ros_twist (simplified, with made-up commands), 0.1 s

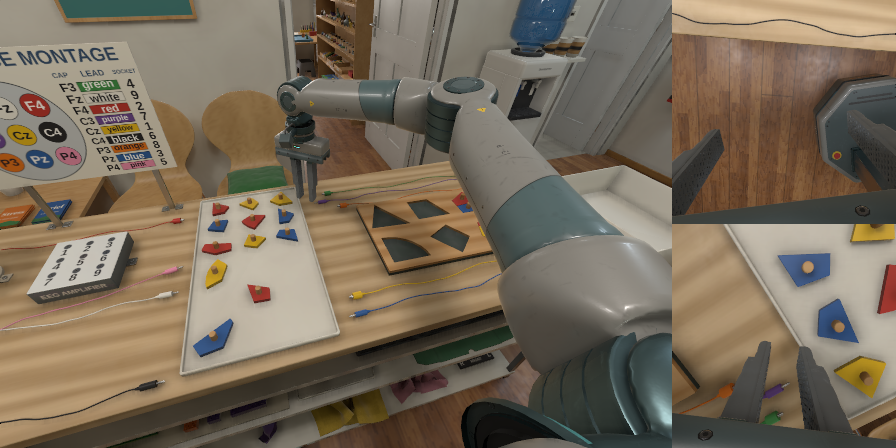R 743 -287 90, -1 0 -100, 80 60 -1, 28. L 390 411 228, 0 0 -100, 0 -100 0, 128. Base. Head -29 41. Camera 129 -40 555, 66 -37 -66, -48 -88 0

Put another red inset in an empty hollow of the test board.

right_twist: {linear: {x: 0.084, y: 0.218, z: -0.007}, angular: {x: -0.01, y: 0.00, z: 0.12}}
right_gripper: {position: 0.028}
left_twist: {linear: {x: 0.000, y: 0.000, z: 0.000}, angular: {x: 0.00, y: 0.00, z: 0.00}}
left_gripper: {position: 0.128}
cmd_vel: {linear: {x: 0.000, y: 0.000}, angular: {z: 0.00}}
head: {pan: 0.00, tilt: 0.00}
